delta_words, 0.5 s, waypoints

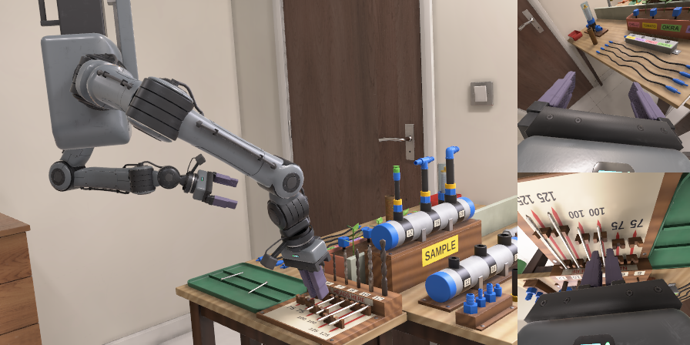R 96 458 1201, 26 95 19, -69 5 72, 12. L -106 337 1775, 92 35 17, -3 49 -87, 94. Base. Camera 1294, -1 15 99, 100 7 0

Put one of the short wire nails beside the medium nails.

R left 41 up 18 away 15 tipnear 17 ccw 32 tipright 17 L left 1 B500500500
